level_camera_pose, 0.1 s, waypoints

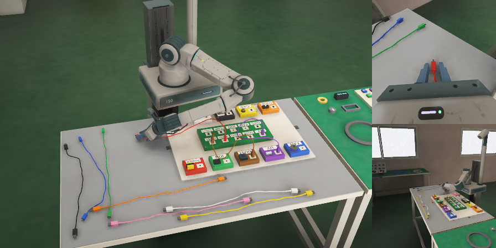R -220 1224 1472, -71 62 35, 44 0 90, 25. Base. Camera 1241, 0 62 79, 100 0 0
R445806618429562535544500590025 B500500500

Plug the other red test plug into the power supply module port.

R445806618430562535545500590000
